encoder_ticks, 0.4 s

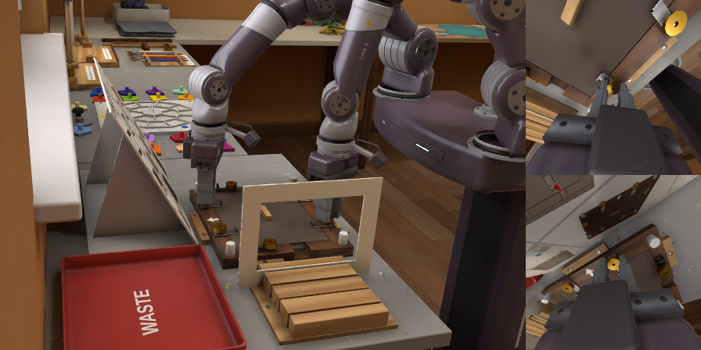R joints -16 52 20 62 0 46 38, 550 -49 47, 0 0 -100, -37 -93 0, 22. L joints -23 22 33 113 0 13 -38, 336 71 48, -1 0 -100, -88 -48 1, 22. Torso joints 674. Base. Camera 804 1054 549, -30 -88 -37, -95 29 6
1866,2638,2272,2753,2047,2574,2476,22,1782,2295,2422,3332,2045,2196,1619,22,674,0,0,2048

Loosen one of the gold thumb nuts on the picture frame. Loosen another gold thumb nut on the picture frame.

1867,2640,2271,2749,2052,2580,1840,0,1782,2296,2425,3328,2043,2196,2251,0,674,0,0,2048
